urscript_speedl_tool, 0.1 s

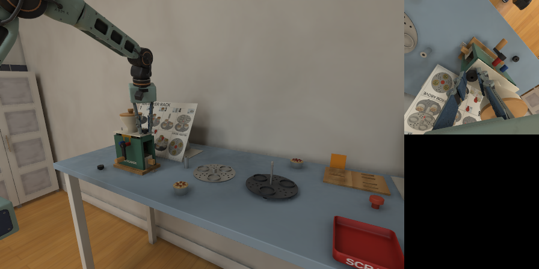R -241 182 849, -9 96 25, -93 0 -37, 26. Base. Camera 373, -1 25 97, 100 2 0

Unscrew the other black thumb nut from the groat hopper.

speedl(in_tool([-0.003, -0.012, 0.001, -0.59, -0.01, -2.14]), a=5)
rq_move(223)
set_base([0.000, 0.000, 0.00])
